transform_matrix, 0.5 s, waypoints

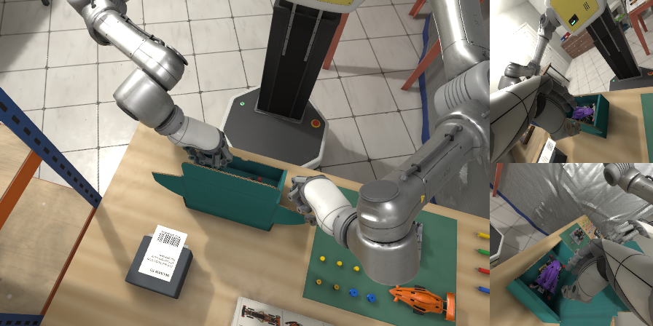R 616 -128 1016, 15 8 -99, -15 99 5, 31, tips 15 27 134, 26 74 135, 7 74 135, -11 43 71. L 685 105 1081, -3 -21 -98, 76 63 -16, 31, tips 15 -27 134, 26 -75 135, 7 -74 135, -11 -43 71. Base. Camera 940 4 1747, -42 -6 -90, -27 96 7
right matrix: -0.977 -0.154 0.146 0.616 -0.144 0.987 0.077 -0.128 -0.155 0.054 -0.986 1.016; gripper: 0.031; thumb: 0.015 0.027 0.134; index: 0.026 0.074 0.135; middle: 0.007 0.074 0.135; ring: -0.011 0.043 0.071
left matrix: -0.646 0.762 -0.033 0.685 0.750 0.627 -0.208 0.105 -0.138 -0.159 -0.978 1.081; gripper: 0.031; thumb: 0.015 -0.027 0.134; index: 0.026 -0.075 0.135; middle: 0.007 -0.074 0.135; ring: -0.011 -0.043 0.071
base: 0.000 0.000 0.000

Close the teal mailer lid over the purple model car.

right matrix: -0.748 -0.664 0.008 0.659 -0.650 0.735 0.193 -0.197 -0.134 0.139 -0.981 1.083; gripper: 0.032; middle: 0.007 0.075 0.135
left matrix: -0.646 0.762 -0.034 0.685 0.751 0.627 -0.209 0.105 -0.138 -0.160 -0.977 1.081; gripper: 0.032; index: 0.026 -0.074 0.135
